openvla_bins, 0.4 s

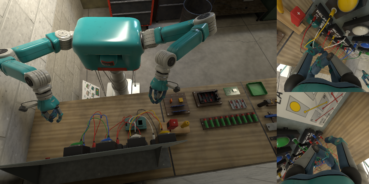R -397 134 674, 3 88 47, 7 -47 88, 0, tips 0 22 80, 15 0 123, 0 -8 98, -15 0 123. L 84 47 703, -15 88 46, 9 47 -88, 0, tips 0 -22 80, 6 0 123, 0 8 98, -6 0 123. Base. Camera 1860, 1 -42 -91

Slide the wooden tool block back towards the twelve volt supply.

128 128 128 128 128 128 0 128 128 128 128 128 128 128 128 128 128 128 128 204 131 136 128 102 130 0 128 128 128 128 128 128 128 128 128 128 128 128 128 128 128
